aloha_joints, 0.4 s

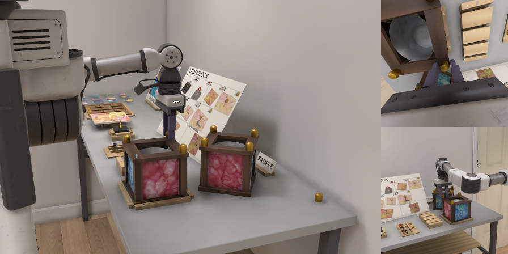R joints -77 88 81 109 89 99 168, 675 183 148, 0 0 -100, 35 94 0, 28. Torso joints 621. Base. Camera -47 -663 504, 66 69 -29, 73 -69 1
[-1.341, 1.544, 1.421, 1.903, 1.548, 1.724, 2.939, 0.26, 0.621, 0.000, 0.000, 0.000]

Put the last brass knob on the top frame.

[-1.343, 1.614, 1.397, 1.898, 1.480, 1.713, 2.936, 0.35, 0.621, 0.000, 0.000, 0.000]
